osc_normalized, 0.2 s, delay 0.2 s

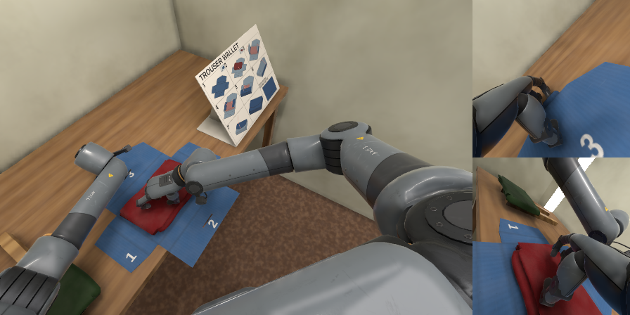R 480 104 32, 5 29 -96, 14 95 29, 29, tips 17 16 108, 27 78 109, 6 44 75, -13 40 66. L 697 255 7, 5 3 -100, -90 -42 -6, 27, tips 17 -18 107, 27 -79 110, 6 -44 75, -13 -41 67. Base. Camera 116 -24 689, 56 -20 -81, -34 -94 0

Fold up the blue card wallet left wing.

[0.000, 0.000, 0.000, 0.000, 0.000, 0.000, 0.34, 0.000, 0.000, 0.000, 0.000, 0.000, 0.000, 0.000, 0.000, 0.000, 0.000, 0.000, 0.000, -0.033, -0.033, -0.001, -0.050, 0.103, 0.000, 0.38, 0.000, 0.007, 0.004, 0.000, 0.000, 0.000, 0.000, 0.000, 0.000, 0.000, 0.000, 0.000, 0.000, 0.000, 0.000]
